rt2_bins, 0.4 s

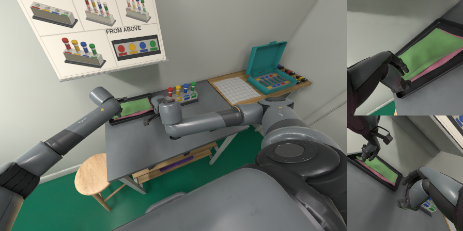R 527 -104 945, 28 0 -96, 96 -1 28, 44, tips 17 17 123, 26 77 125, 6 77 125, -13 40 66. L 676 101 856, -10 2 -99, -99 -1 10, 22, tips 17 -27 123, 25 -66 125, 6 -66 124, -13 -40 67. Base. Head -22 51. Camera 121 -28 1411, 58 -24 -78, -37 -93 0

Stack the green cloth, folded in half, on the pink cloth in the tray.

0 128 128 128 128 128 128 138 128 128 128 128 128 128 128 128 128 128 128 128 131 126 128 128 134 128 195 128 128 128 128 128 128 128 128 128 128 128 128 128 128 128 128 128
